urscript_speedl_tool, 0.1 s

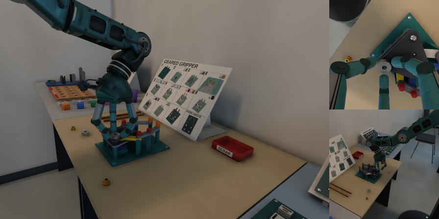R -123 231 487, 0 100 -1, 65 1 76, 32, tips 0 -25 152, 21 12 152, -21 12 152. Base. Camera 318, 2 31 95, 100 -7 0

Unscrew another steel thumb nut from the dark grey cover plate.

speedl(in_tool([-0.002, -0.003, 0.003, 0.02, 0.00, 2.01]), a=5)
rq_move(200)
set_thumb([0.000, 0.000, 0.000])
set_index([0.000, 0.000, 0.000])
set_middle([0.000, 0.000, 0.000])
set_base([0.000, 0.000, 0.00])
